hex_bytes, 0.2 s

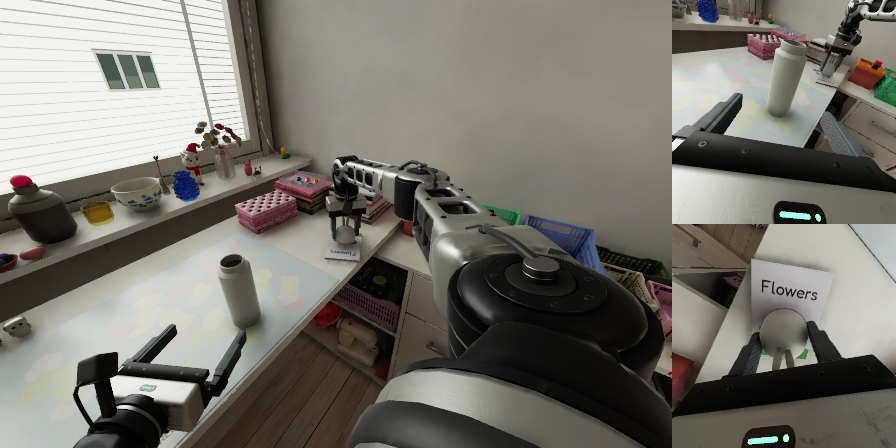R 29 424 655, 0 100 0, -97 0 -23, 62. L -212 363 253, 9 21 97, 100 0 -9, 110. Camera 473, 0 51 86, 100 0 0

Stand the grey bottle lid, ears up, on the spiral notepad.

7FD80E85A800800800873800800800800800800010
